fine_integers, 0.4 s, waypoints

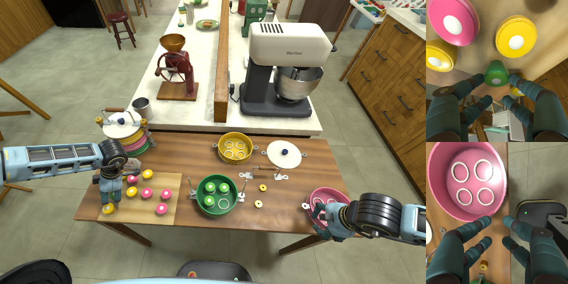R 292 -322 84, 17 -1 -98, -98 6 -17, 15, tips 19 -16 131, 19 16 131, -19 16 131, -19 -16 131. L 347 392 49, -22 37 -90, -86 -50 0, 33, tips 19 23 131, 19 -26 131, -19 -14 129, -19 16 129. Base. Head 4 53. Camera 127 5 683, 60 4 -80, 6 -100 0
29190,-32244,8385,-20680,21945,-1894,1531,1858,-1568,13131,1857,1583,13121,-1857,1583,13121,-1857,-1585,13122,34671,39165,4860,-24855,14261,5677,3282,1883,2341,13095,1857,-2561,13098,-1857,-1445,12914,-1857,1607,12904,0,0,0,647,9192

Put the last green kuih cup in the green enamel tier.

29183,-32249,8384,-20677,21942,-1887,1571,1858,-1559,13130,1857,1617,13132,-1857,1618,13132,-1857,-1620,13133,33846,37067,9422,-24488,14625,5648,1803,1883,1685,12892,1857,-1620,12906,-1857,-1405,12901,-1857,1568,12892,0,-3,0,635,9176
